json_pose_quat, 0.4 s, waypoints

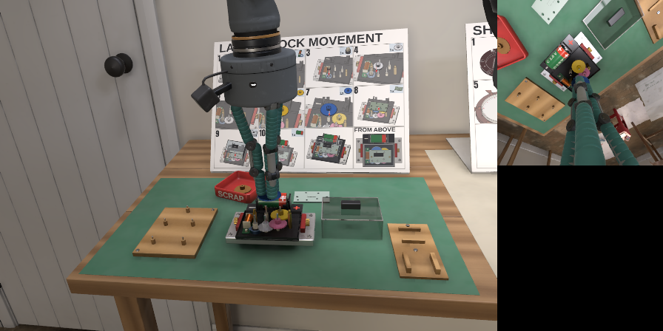R 449 -326 893, 0 0 -100, -100 -1 0, 8. Base. Camera 354 198 1168, 21 -89 -41, -98 -19 -9
{"arm": {"position": [0.449, -0.326, 0.893], "rotation": [0.000, 0.709, -0.705, -0.003], "gripper": 0.008}, "base": [0.000, 0.000, 0.000]}

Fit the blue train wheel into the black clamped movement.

{"arm": {"position": [0.460, -0.342, 0.876], "rotation": [-0.001, 0.710, -0.705, 0.002], "gripper": 0.000}}
